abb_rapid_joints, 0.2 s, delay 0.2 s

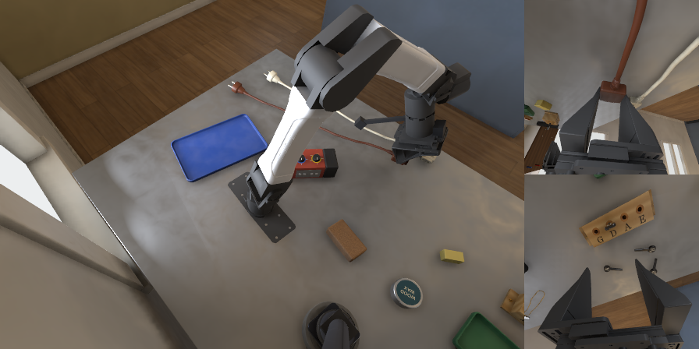R joints -1 24 76 79 87 5, 396 -295 119, 1 5 -100, 11 99 5, 75. L joints 14 20 101 44 69 -53, 430 180 35, 15 -41 -90, 94 35 0, 35. Camera -119 55 631, 32 42 -85, 80 -60 0
T_ROB_R: MoveAbsJ [-1.3,23.6,76.5,79.5,87.0,4.9], vmax, fine, tool0;
T_ROB_R: g_MoveTo 75.0;
T_ROB_L: MoveAbsJ [13.9,19.7,101.2,44.1,69.0,-52.6], vmax, fine, tool0;
T_ROB_L: g_MoveTo 35.0;

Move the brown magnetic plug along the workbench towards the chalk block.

T_ROB_L: MoveAbsJ [13.9,18.9,99.5,46.2,69.0,-52.5], vmax, fine, tool0;
T_ROB_L: g_MoveTo 25.0;
